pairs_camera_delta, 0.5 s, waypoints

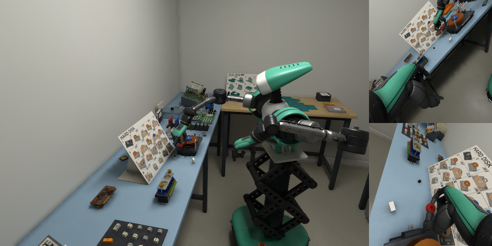R -27 145 1455, 2 93 37, -71 27 -65, 12, tips 18 28 106, 18 65 108, 6 45 63, -10 42 56, -22 41 51. L 256 165 1036, 3 93 37, 87 15 -47, 38, tips 15 -10 125, 15 -83 126, 6 -43 74, -10 -40 66, -22 -39 59. Base. Camera 762, -2 -93 -37

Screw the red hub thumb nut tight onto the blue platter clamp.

R: position x=+38 y=-60 z=+77 rotation rx=-1.4 ry=-42.7 rz=-18.0 grip=-12 thumb thumb_x=+0 thumb_y=+2 thumb_z=-1 index index_x=+1 index_y=-5 index_z=-2 middle middle_x=+0 middle_y=+0 middle_z=+0 ring ring_x=+0 ring_y=+2 ring_z=-1 little little_x=+0 little_y=+1 little_z=-1 | L: position x=+0 y=+1 z=+0 rotation rx=+0.0 ry=+0.0 rz=+0.0 grip=+1 thumb thumb_x=+0 thumb_y=+0 thumb_z=+0 index index_x=+0 index_y=+0 index_z=+0 middle middle_x=+0 middle_y=+0 middle_z=+0 ring ring_x=+0 ring_y=+0 ring_z=+0 little little_x=+0 little_y=+0 little_z=+0 | base forward=+0 left=+0 turn_left=+0.0
